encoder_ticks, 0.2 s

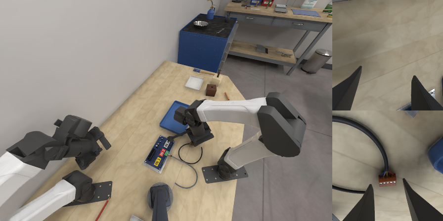R joints 40 -10 136 64 109 120, 218 -194 823, 9 -36 -93, 98 21 2, 45. L joints 33 -53 139 68 96 -116, 234 253 932, 41 -15 -90, 46 -82 35, 75. Camera -83 -11 1442, 65 -9 -76, -14 -99 0
2505,1936,3590,2775,3293,3413,45,2424,1447,3633,2820,3136,728,75

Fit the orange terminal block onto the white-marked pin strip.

2508,1950,3598,2764,3303,3413,45,2424,1447,3633,2820,3136,728,75
